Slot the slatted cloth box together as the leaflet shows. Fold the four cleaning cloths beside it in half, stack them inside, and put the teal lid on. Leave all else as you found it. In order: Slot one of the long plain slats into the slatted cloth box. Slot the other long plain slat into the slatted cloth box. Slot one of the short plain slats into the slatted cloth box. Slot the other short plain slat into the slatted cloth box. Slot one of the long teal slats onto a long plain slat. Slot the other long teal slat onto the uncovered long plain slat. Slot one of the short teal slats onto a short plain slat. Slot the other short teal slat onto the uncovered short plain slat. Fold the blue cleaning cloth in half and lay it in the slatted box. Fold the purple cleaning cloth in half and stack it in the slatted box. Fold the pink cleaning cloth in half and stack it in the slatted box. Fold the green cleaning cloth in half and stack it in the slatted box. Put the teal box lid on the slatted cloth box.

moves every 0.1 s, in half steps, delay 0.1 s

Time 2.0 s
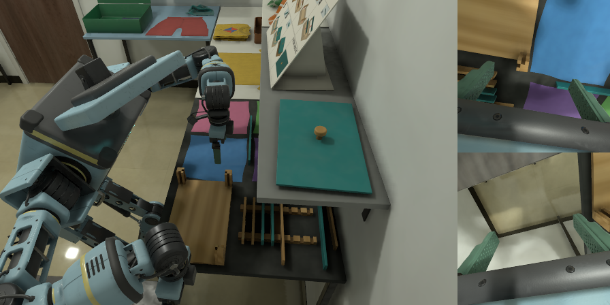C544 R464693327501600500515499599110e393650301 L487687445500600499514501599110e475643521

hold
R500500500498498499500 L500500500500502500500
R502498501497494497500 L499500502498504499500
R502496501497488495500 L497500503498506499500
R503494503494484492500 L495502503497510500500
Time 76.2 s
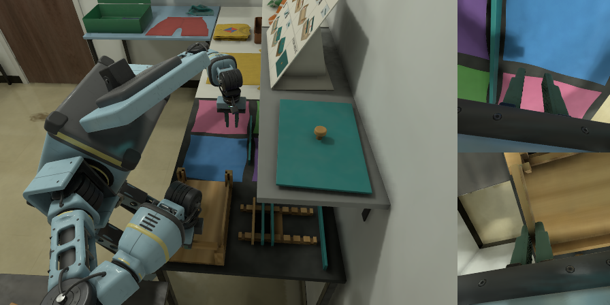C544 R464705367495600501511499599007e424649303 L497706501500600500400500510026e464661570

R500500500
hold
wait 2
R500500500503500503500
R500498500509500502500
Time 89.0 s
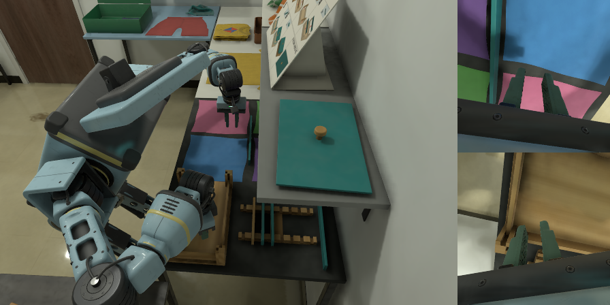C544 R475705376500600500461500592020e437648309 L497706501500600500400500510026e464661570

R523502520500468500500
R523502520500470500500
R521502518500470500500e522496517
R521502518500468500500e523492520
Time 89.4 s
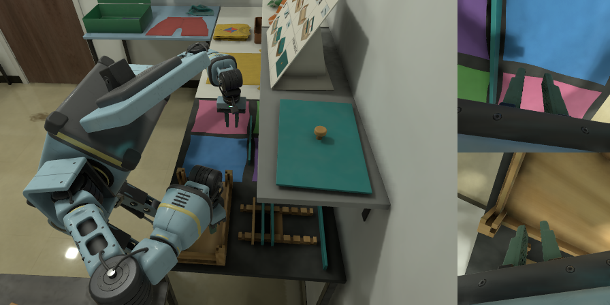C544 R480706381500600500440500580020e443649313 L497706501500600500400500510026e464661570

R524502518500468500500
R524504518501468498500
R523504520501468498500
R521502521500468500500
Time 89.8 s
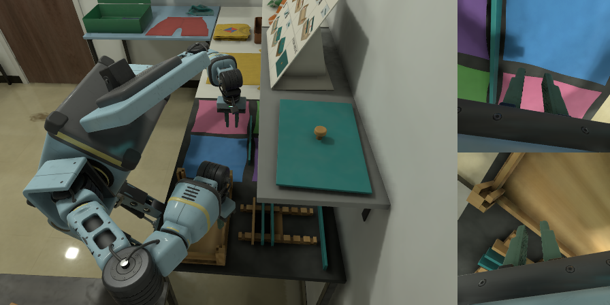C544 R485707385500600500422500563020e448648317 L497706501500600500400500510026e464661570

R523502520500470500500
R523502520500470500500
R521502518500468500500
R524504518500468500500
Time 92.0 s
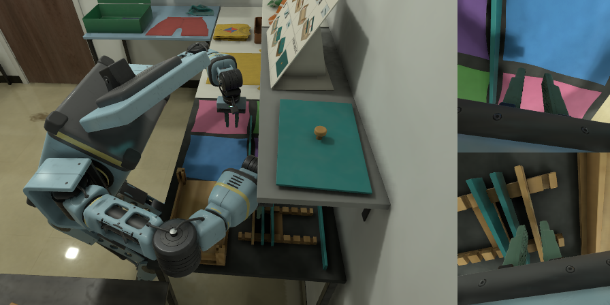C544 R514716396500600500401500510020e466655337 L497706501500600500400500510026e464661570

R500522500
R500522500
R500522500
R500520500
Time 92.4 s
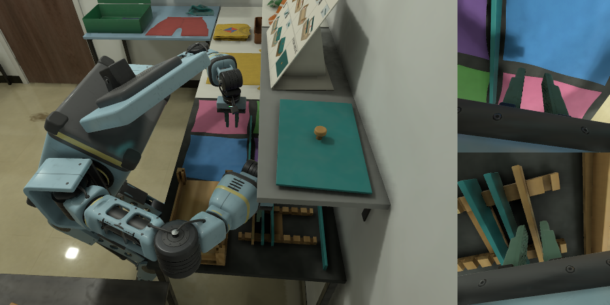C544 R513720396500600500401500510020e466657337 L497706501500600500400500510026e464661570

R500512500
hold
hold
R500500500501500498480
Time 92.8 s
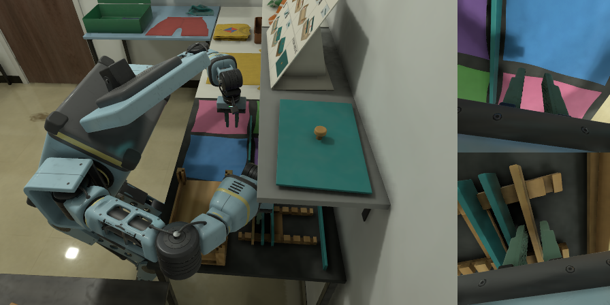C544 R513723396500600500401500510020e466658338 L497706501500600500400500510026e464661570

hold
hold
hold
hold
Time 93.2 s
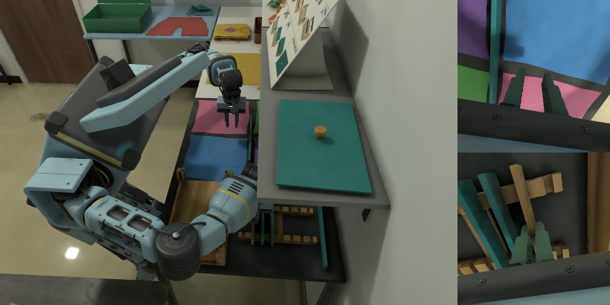C544 R513723396501600500401500510007e466658337 L497706501500600500400500510026e464661570

hold
R500494500
R500488500
R500484500
R500480500
R500474500
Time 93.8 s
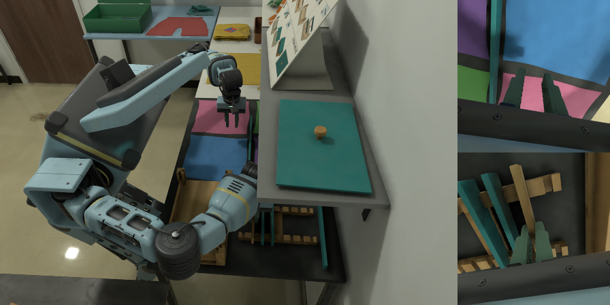C544 R513721396501600500401501510007e466657337 L497706501500600500400500510026e464661570

R497470500
R488472505
R478478510499502502500
R465484512499504502500e495482496
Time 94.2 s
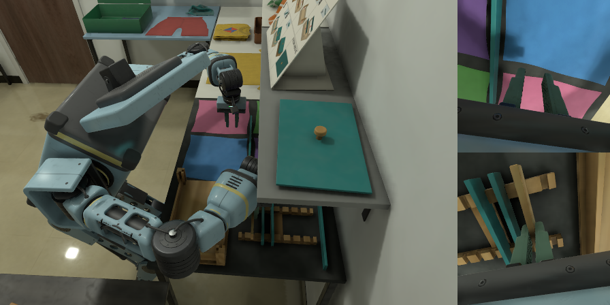C544 R512715397501600500401501510007e465655337 L497706501500600500400500510026e464661570

R454486516499508502500
R450486518500510500500
R452488519500510500500
R460486521499516502500
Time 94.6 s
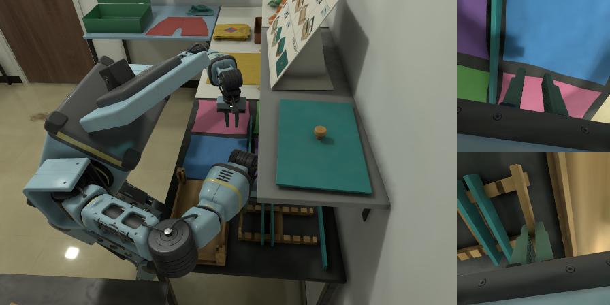C544 R503712400500600500401500515007e464652335 L497706501500600500400500510026e464661570

R472484523499524502500
R478482526500530500500
R479480527500532500500
R480480525500532500500e505482515
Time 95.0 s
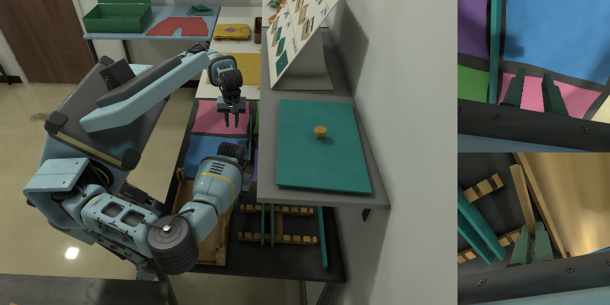C544 R496708405500600499405500532007e465649337 L497706502500600500400500510026e464661570

R480482525502532501500e504480514
R479488530504534501500
R480492533504534501500
R481492534506532500500
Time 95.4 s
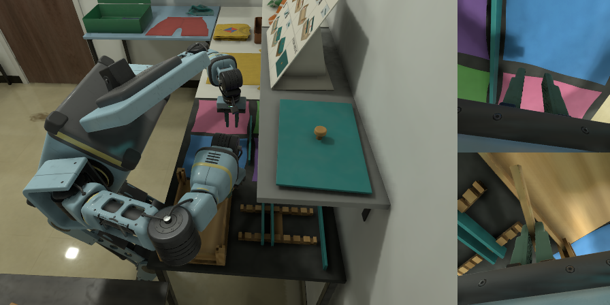C544 R492704412499600501416499555007e466646340 L497706502500600500400500510026e464661570

R480492535506532500500
R480494535506532500500
R481494534506532500500
R481496531506532502500
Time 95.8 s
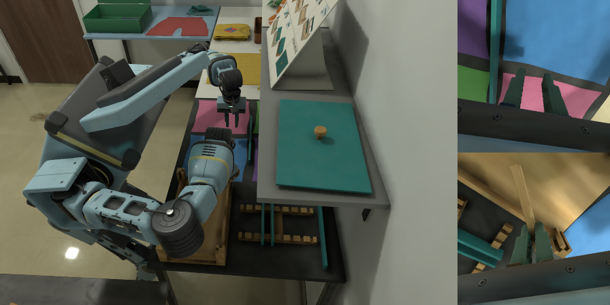C544 R487703419500600505433496574007e467645343 L497706501500600500400500510026e464661570

R478498531505532504500e505488518
R477500530503532505500
R476500527505532507500
R478500528505532507500
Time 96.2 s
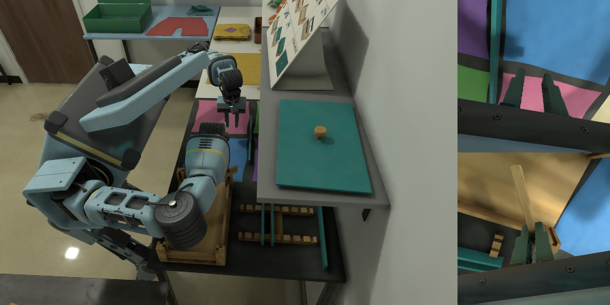C544 R483702426499600508453492588007e469642347 L497706501500600500400500510026e464661570

R478500528503532505500
R478500528503532505500
R478500528505532507500
R478500528505532507500
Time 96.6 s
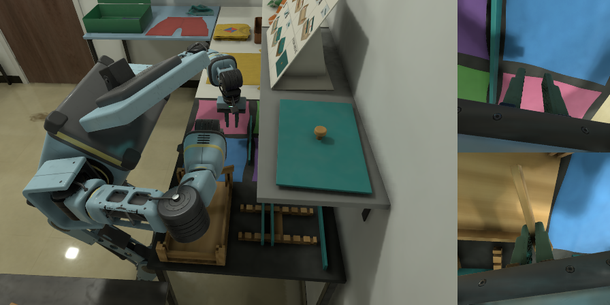C544 R478702433497599512477488596007e470642351 L497706501500600500400500510026e464661570

R478500528503530505500e503486518
R480500525503528505500
R484500521505524504500
R488498516503518503500
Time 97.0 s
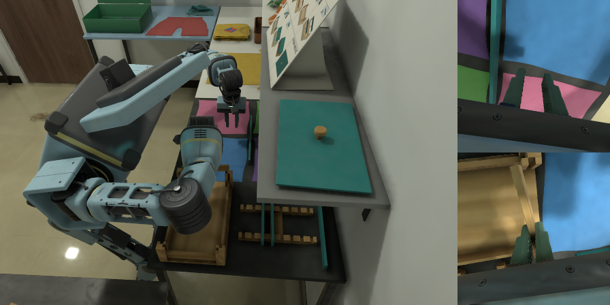C544 R473702439496599516500484599007e471640355 L497706502500600500400500510026e464661570

R491498511502512501500
R495500506502508501500
hold
hold
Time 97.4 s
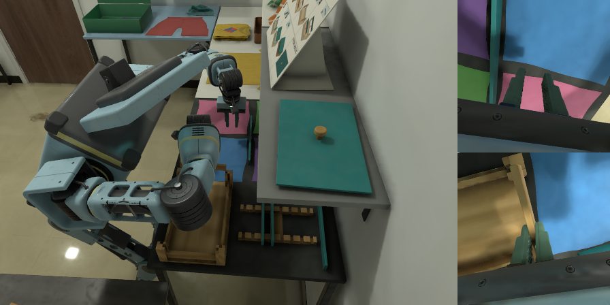C544 R471702442496598518511483598007e471640356 L497706502500600500400500510026e464661570

hold
hold
R501504498
R503506500498498499500
R503506500
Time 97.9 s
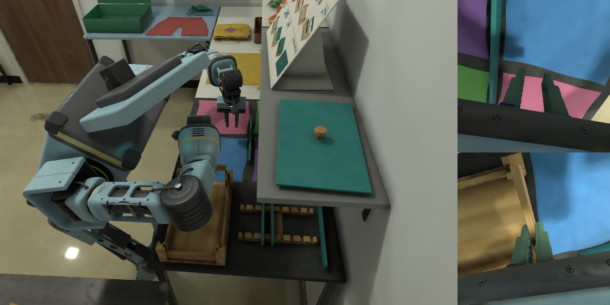C544 R471703441496598518511483598007e471640356 L497706501500600500400500510026e464661570

R503506500
R501506498
R501504498
R500504500
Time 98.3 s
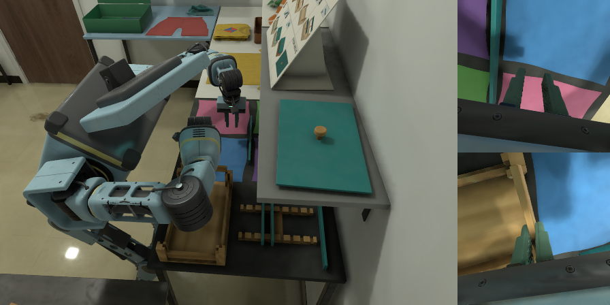C544 R472704441496598517510483598007e471641356 L497706501500600500400500510026e464661570

hold
R500504500
hold
R498504499
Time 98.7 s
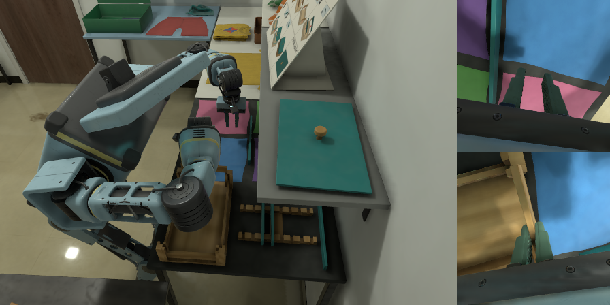C544 R472704441497598517510483598007e472641356 L497706501500600500400500510026e464661570

hold
R500504497
hold
R500504497
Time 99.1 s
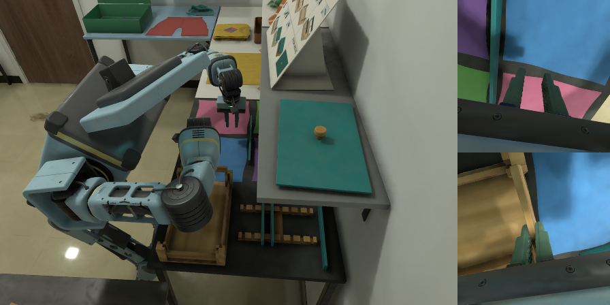C544 R472705441497598518510483598007e471641356 L497706502500600500400500510026e464661570

R498504496
R498504496500502503500
hold
hold
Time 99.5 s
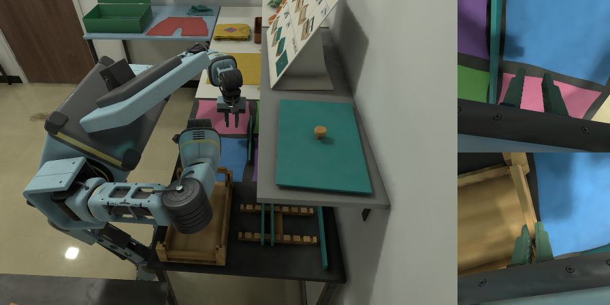C544 R472705441496598518510483598007e471641355 L497706501500600500400500510026e464661570

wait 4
R501500498
hold
R504500498
R506500500
hold
R504502501
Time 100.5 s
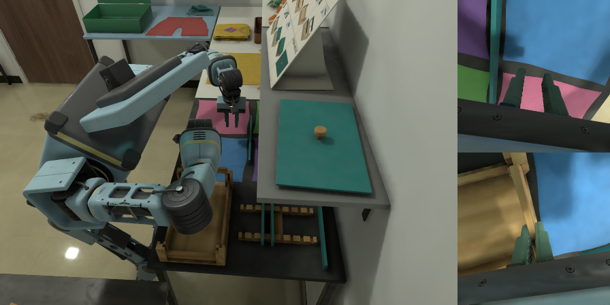C544 R472705441496598518510483598007e471642355 L497706502500600500400500510026e464661570

R506502500498502499500
R503502500500500497500
R501504498500500497500
R500504500500500497500
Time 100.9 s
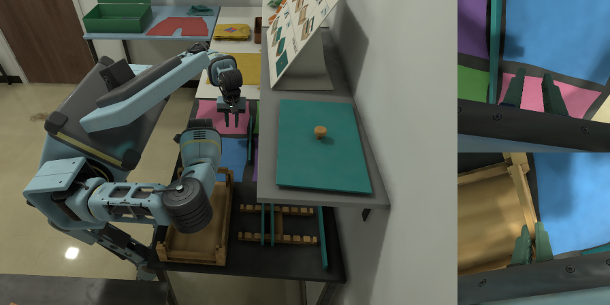C544 R472705441497598517511483598007e471642356 L497706502500600500400500510026e464661570

R500502500498500496500
R502502501
R500502500500502497500
R500502500501500496500
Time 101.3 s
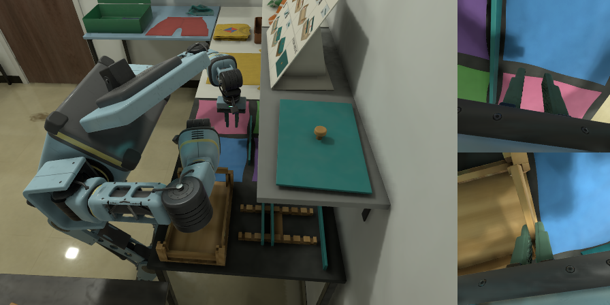C544 R472706441499599517510483598007e472641356 L497706501500600500400500510026e464661570

R501502498
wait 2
R501500498498498499500
hold
R500502497
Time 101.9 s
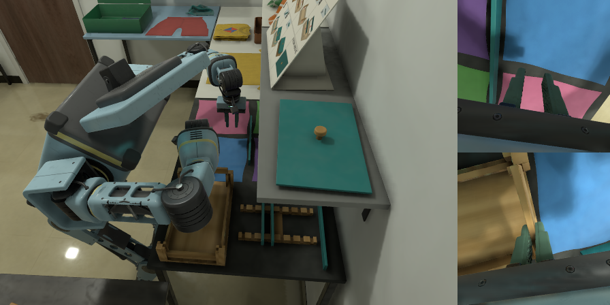C544 R472706441501599517510483598007e471641356 L497706502500600500400500510026e464661570

hold
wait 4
R500502497494498500500
R500504497492498501500
R501504498493498499500
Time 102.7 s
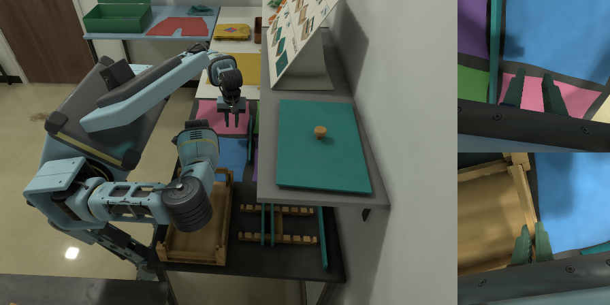C544 R472706441501599516510484598007e472641356 L497706502500600500400500510026e464661570

R501504498493498499500
R498504499492498501500
R500506500490498499500
R500506500490498499500
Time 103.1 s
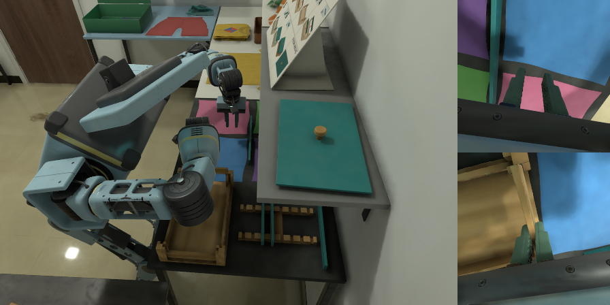C544 R472707441501599511509489599007e472640360 L497706502500600500400500510026e464661570

R500506500492500501500
R500506500492500501500
R500506500492498501500
R500504500492498501500
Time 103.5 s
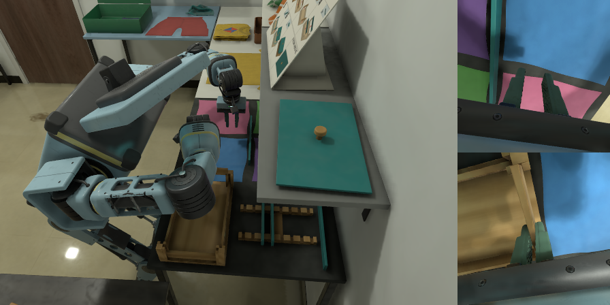C544 R472708441500600503509497600007e473639365 L497706501500600500400500510026e464661570

R500504500494500500500
R500502500497500500500
hold
hold
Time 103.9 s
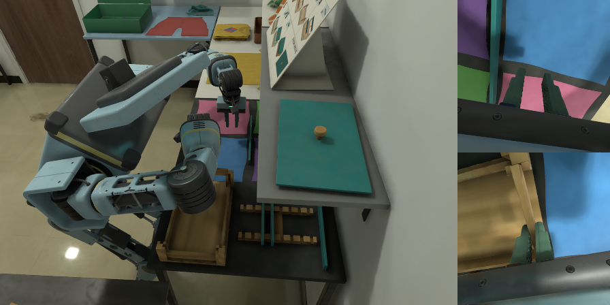C544 R472709441500600500509500600007e473639367 L497706501500600500400500510026e464661570

R500502500
R500506500
R500510500
R500512500
R500512500
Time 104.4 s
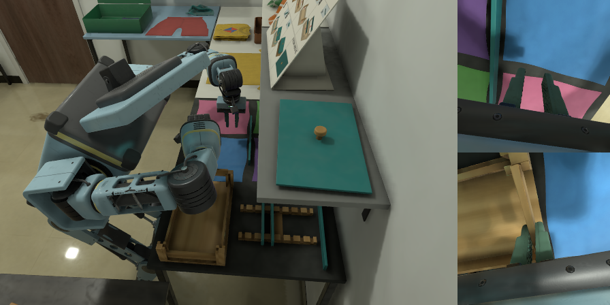C544 R472710441500600500509500600007e474639367 L497706501500600500400500510026e464661570

R500512500
R500510500
R500510500e500498503
R500512500
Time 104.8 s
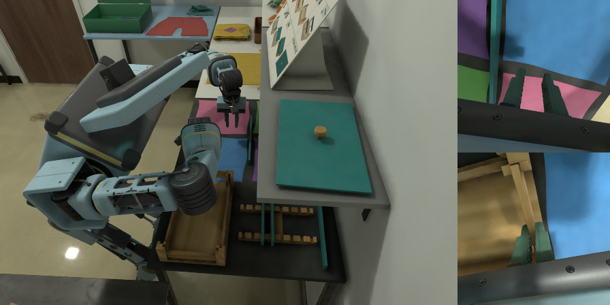C544 R472713441500600500509500600007e474640367 L497706501500600500400500510026e464661570

R500512500
R500512500
R500510500
R500510500
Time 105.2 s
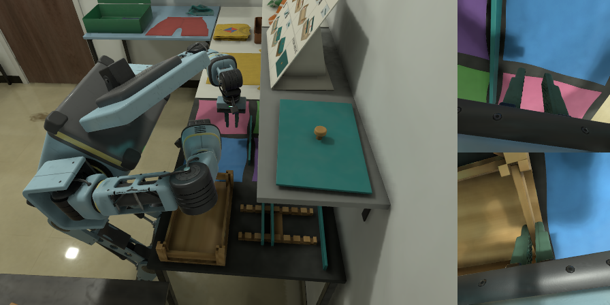C544 R472715441500600500509500600007e474642367 L497706501500600500400500510026e464661570

R500510500
R500512500
R500512500
R500510500
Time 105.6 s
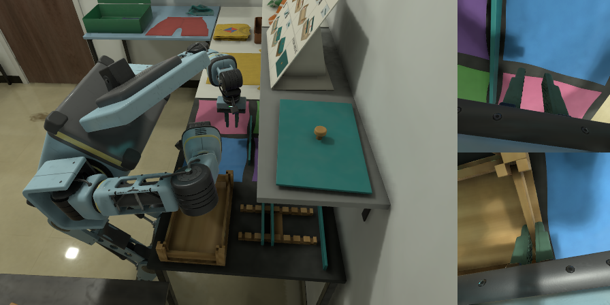C544 R472718441500600500509500600007e475643368 L497706501500600500400500510026e464661570

R500510500
R500512500
R500512500
R500508500
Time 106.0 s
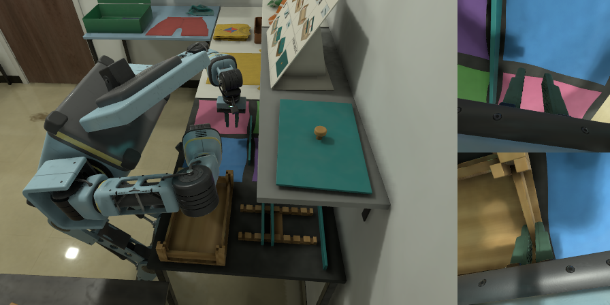C544 R472720441500600500509500600007e475644368 L497706501500600500400500510026e464661570

R500506500
R500506500
R500506500
R500504500
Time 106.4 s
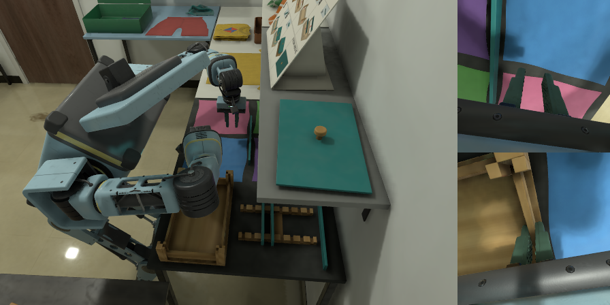C544 R472722441500600500509500600007e475645368 L497706501500600500400500510026e464661570

R500506500
R500508500
R500500500
hold
hold
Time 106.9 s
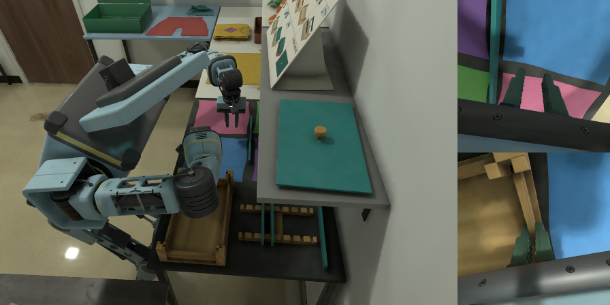C544 R472722441500600499509501600007e475645368 L497706501500600500400500510026e464661570

hold
hold
hold
R500500500500500500513
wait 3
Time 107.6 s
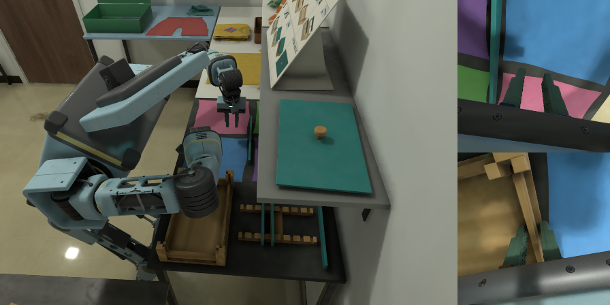C544 R472722441500600499509501600020e475645368 L497706501500600500400500510026e464661570

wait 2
R500494500
R500484500
R500474500
R501468498
R501460496500496500500
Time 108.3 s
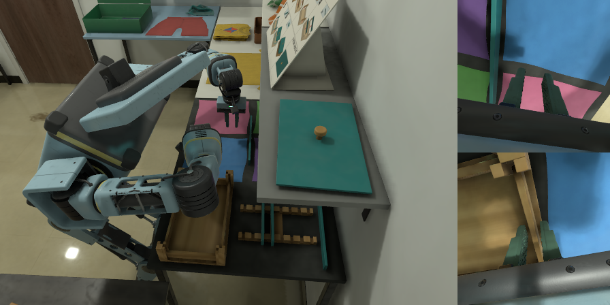C544 R472719441500600500509500600020e475644368 L497706501500600500400500510026e464661570

R504456493502492501500
R509454484502488501500
R513456476500482500500
R517470475498476499500e490484478
